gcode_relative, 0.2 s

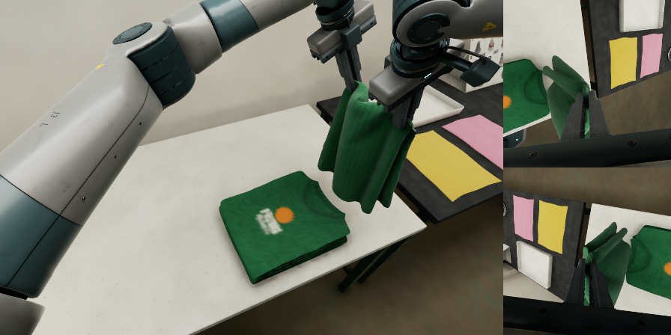R 553 -316 421, 29 -40 -87, -35 80 -49, 8. L 698 -254 420, 9 -48 -87, 35 -80 48, 8. Base. Head 0 48. Camera 136 -3 737, 67 0 -75, 0 -100 0

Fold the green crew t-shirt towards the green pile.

T1 G91 G1 X2.9 Y-1.1 Z-0.5 A0.0 B0.0 C0.0 S7.1
T2 G91 G1 X-0.1 Y-3.0 Z0.0 A0.0 B0.0 C0.0 S6.7
